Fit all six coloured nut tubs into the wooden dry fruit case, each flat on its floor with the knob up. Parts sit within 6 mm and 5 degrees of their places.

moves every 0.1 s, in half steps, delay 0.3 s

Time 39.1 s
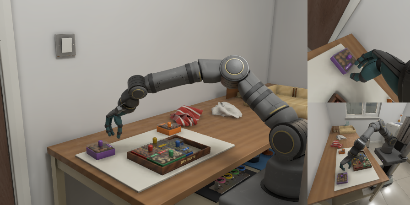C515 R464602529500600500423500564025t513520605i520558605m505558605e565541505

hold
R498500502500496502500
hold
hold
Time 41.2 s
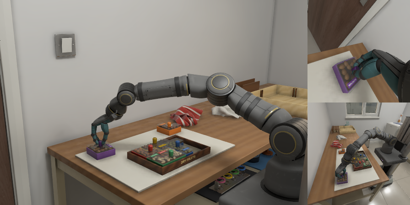C515 R453610530500600500410500544009t513529604i520550605m505551605e556556508

R504476502500502500500t501515495i498493498m499492497e504496502
R518446503500508500500t501514495i499494498m499493497e516474501
R538416503500518500500t501513496e534446495
R572400502500536500500t501512496e563412491
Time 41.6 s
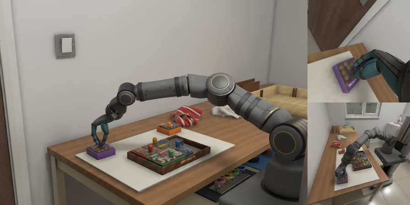C515 R453610530500600500410500544008t513529604i520550605m506551605e556556508

R609404505500554500500t501511496
R639430507500570500500i498495498m500494497
R659458509500580500500t500510497
R671482510500586498500m500494498
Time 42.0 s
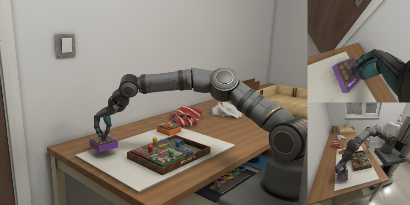C515 R457600530500600500414500550008t513529604i521550605m505551605e560550508

R675494510500588498500t501512496i499494498m500493497
R678498511500588498500t501514495
R678500511500588498500
R678500511500588498500t501513496
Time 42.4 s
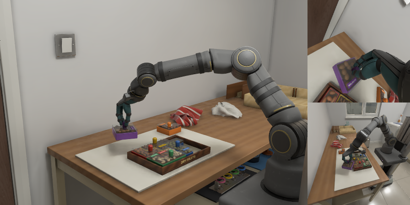C515 R478592530499600500438499578009t513529605i520550605m505551605e575532502

R675500510500588498500
R671500508500588498500
R665502508500584498500
R641512506500572498500
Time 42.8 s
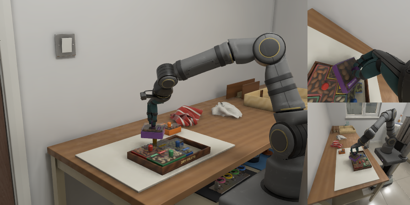C515 R505592532499600500478499597008t513529604i520550605m505551605e586521488

R613524507498556498500t501511496
R573534504498538500500
R542536503i499495498m500494497
R518528503
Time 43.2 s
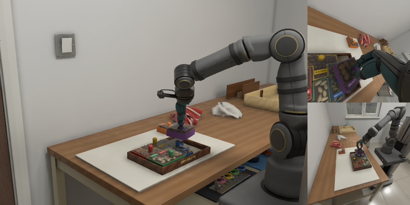C515 R529592533500600501520499598008t513529605i520550605m505551605e593518474

R508516501500504498500t501513496m500493497
Rt501514495i498494498m499492497
Rt501515495i498493498
hold
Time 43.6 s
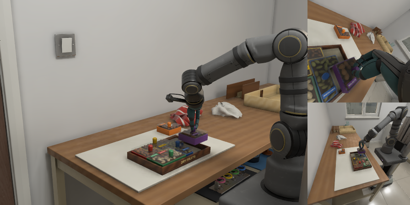C515 R538597533500600500536500593008t513529604i520550605m505551605e594517472

hold
R500506502500502500500
R500512502500502498500t501513496i499493498
R500518502
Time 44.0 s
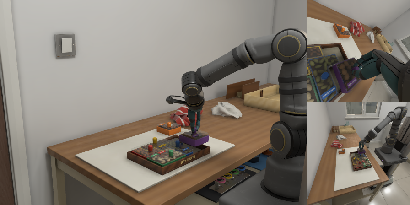C515 R539598533500600500536500593008t513530604i520550605m504551605e594517473

R498522502t501512496i499494498
R496522500t500511496i499495498m501493497
R492522501t500510497m501494498
R494524500i499496499m500495498
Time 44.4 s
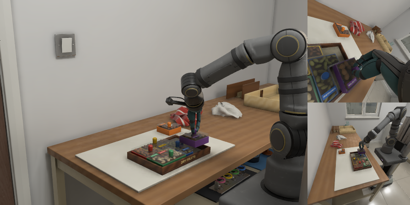C515 R539599533501600500537499593008t513529605i520549605m504550605e593518475

R496528500t500510497
R498530500t500509497
R500528500
R500524502t500508498i499497499
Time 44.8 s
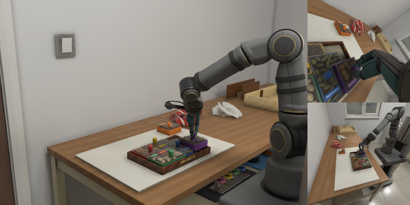C515 R538603533501600500537499593009t513529605i520549605m505551606e592518478

R500518502
hold
hold
Rt500507498m500496498
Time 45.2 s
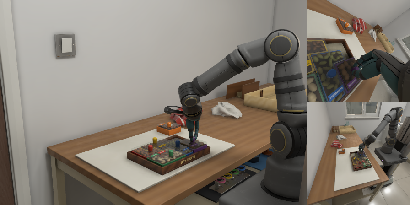C515 R538607533501600500537499593009t513529605i520550606m505551606e591519481

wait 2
Rt500503499i500499499m500498499
R500498500t500500501i500500501m500499500
Rt500499500i500501500m500501500
R500496500t500499500i500502500m500502500
R500488502t500498499i500502499m500503500
R500480504t500497500i500503500m500503500
R497470512500502500500t500493500i500507500m500507500
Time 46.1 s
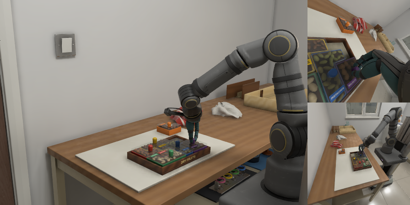C515 R538608533501600500537499593011t513527606i520551606m505551606e590519482

R492466525500504500500t500494500i500506500m500504500
R481472556500508500500e494512547
R467482589500512500500m501500500
R456492620500516502500t500500499
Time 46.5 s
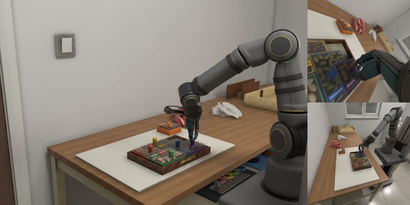C515 R537606533501600500537499593018t512524605i520554606m505555605e591519481

R448498643500520502500
R445500655500522502500
R443502661500522502500
R443504659502522502500
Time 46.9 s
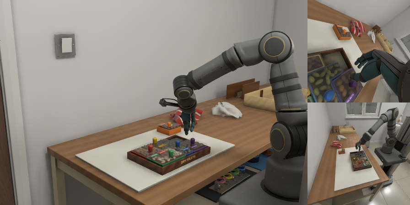C515 R533602544501600500542500591025t512520605i520558605m505558605e589522490

R446506649502520502500
R456508622502518500500
R468508593502512500500
R481506556502508500500
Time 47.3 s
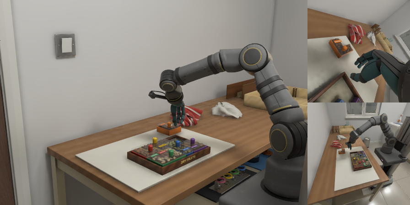C515 R525602567500600499552501585025t512520604i520558605m506558605e580534507

R490504529
hold
hold
hold
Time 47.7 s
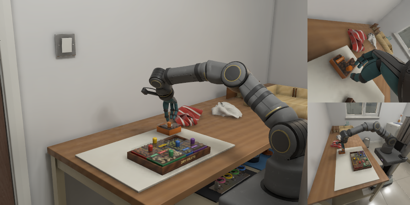C515 R519603583500600499559501581025t512520604i520558605m506558605e570548515

hold
R500506500
R500512500t500501501i500497500m500497500
R500524502t500507501i500495500m500495500
R500532502t500509500i500494500m500494500e505510510
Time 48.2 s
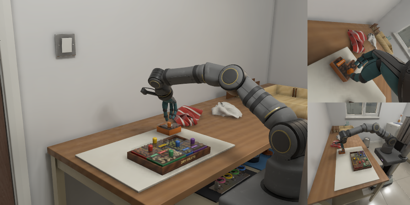C515 R519604584500600500559500580025t512520604i520558605m506558605e569550516

R500534500t500506500i500494500m500494500
R500528500t500505500i500494500m500495500
R500518500t501506498i499497499m500497499
R500510500t501509497i499497499m499497498
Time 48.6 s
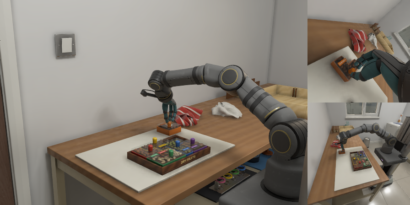C515 R519606585500600500559500581016t512525605i520554606m506554606e568550516

Rt501512497i499495499m499495498
Rt501511497i499494498m499494498
Rt501511497i499493498m500494498
Rt501512496i498492497
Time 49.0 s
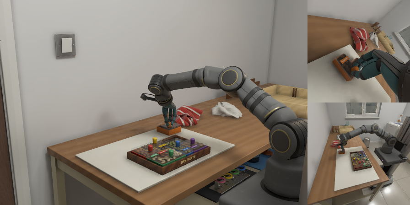C515 R519610585500600500559500581010t513528604i520551605m506551605e569551517

Rt501513495
Rt501514495i498492497m500494497
R500498500t501512496m500495498
R500490500500498500500
R502474500500494500500
R502446496500480500500
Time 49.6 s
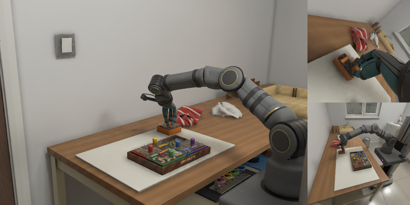C515 R519610584500600500559500580008t513530604i520551605m505549605e569551517

R505422490502462500500
R506422479502436502500
R510436471502412502500
R509462465502392502500t500511497i499493498e605414463
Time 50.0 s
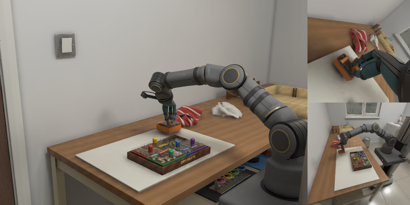C515 R519606584500600500555500583008t513530604i520551605m505549605e570550517

R511480463502382500500e607430465
R511492461502378500500e606450473
R511496459502376502500t501510497m500496499e603468485
R509500459500376502500t501509497i498494498e607494507
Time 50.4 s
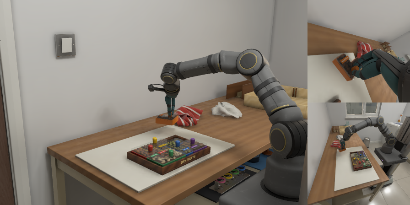C515 R520597580499600501514500599008t512529604i520551606m505549605e581537512

R509500461500374504500t501508498i499495499m500497499
R509498463500374504500t501506498i499496499
R509492465500374506500m500498499
R509490467500374506500t501504499
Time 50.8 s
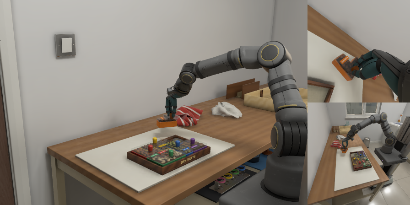C515 R521597574500600500452500588008t512529605i520551606m505550606e597530509

R509490467499374506500i499496499e563628583
R511494467499374506500e528628576
R511496467497374506500e491618567
R511500465496374504500e458600556
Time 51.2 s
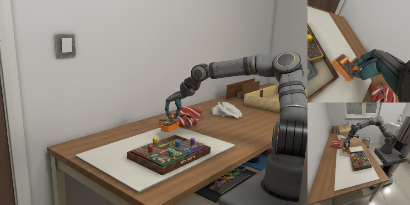C515 R522597568499600500409499541009t512529605i521551606m505550606e612540518

R509500463496374502500
R509504463496376502500
R507506463494384500500
R507510469494402500500
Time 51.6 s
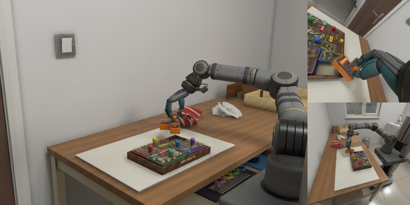C515 R523596563498600498403498478009t512528605i521551606m505550606e615557528

R504512476496426498500
R503510486498454498500
hold
hold
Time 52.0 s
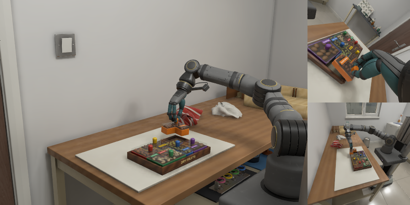C515 R525597558499600496431496428009t512528605i521551606m505550606e602565532

hold
hold
hold
R502500500
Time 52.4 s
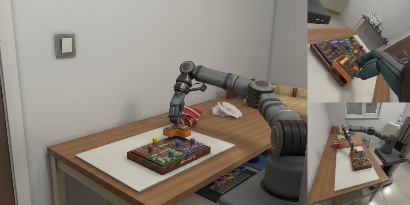C515 R525598557500600495442496419009t512528605i521551606m505550606e596566532

hold
R500502500500506498500
R498504500500512494500
R498506500500514494500
R498508500
R500512500
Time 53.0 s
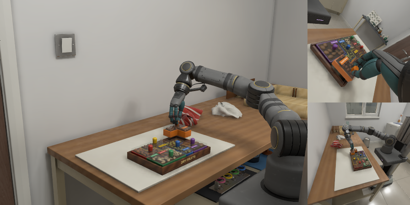C515 R525598556501600495441496419009t512528605i521551606m505550606e596566532

R500516500
R500520496500500500500
R499522492500498500500
R499524492
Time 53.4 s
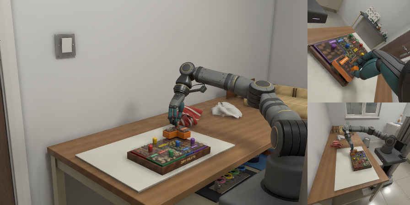C515 R525600556503600495437498423009t512528605i521551606m505550606e597566532

R500528494
R500528498500498500500e504518504
R500528500
R500522500
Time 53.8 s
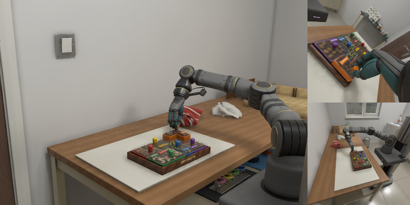C515 R525603556503600495437498422009t512528605i521551606m505550606e598567533

R500518500
hold
hold
hold
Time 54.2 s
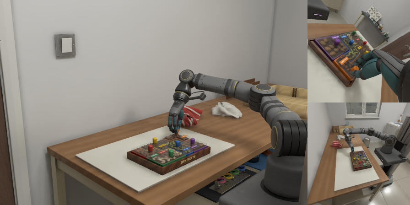C515 R524607555503600495438498422009t512528605i521551606m505550606e599569533

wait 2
Rt501503499i499497499m500499499
R500498500t500501500i500499500m500499500
Rt500499500i500501500m500501500
R500496500t500499500i500502500m500502500
R500486500t500498500i500502500m500502500
R502472500t500497500i500503500m500503500
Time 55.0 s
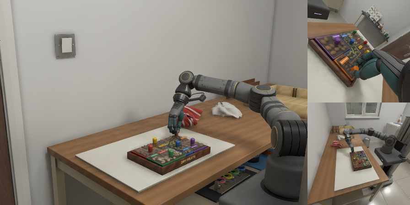C515 R524608555503600495438498422011t512528605i521552606m505550606e599570533

R504446498t500495500i500505500m500505500
R509420491t500490500i499509500m500510500
R520396478t501486499i499513499m500514499
R533382463e533450485
R544392452m500507500e549456486
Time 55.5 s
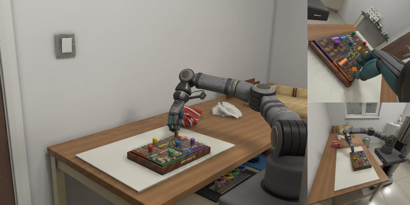C515 R525605555503600495438498422017t512525605i521555606m505554606e599568533

R548408446t500497500
R542436452
R533460463
R520478478
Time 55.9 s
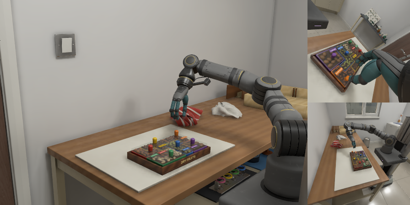C515 R528589551503600495438498422042t513512604i520567605m505567605e602561531

R511490489
hold
hold
hold
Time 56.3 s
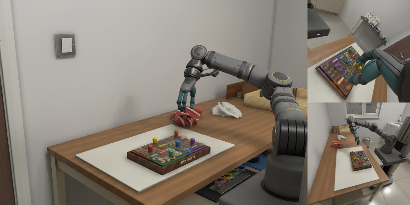C515 R534581545503600495438498422045t513511604i520568605m505568605e609558529

hold
hold
hold
hold
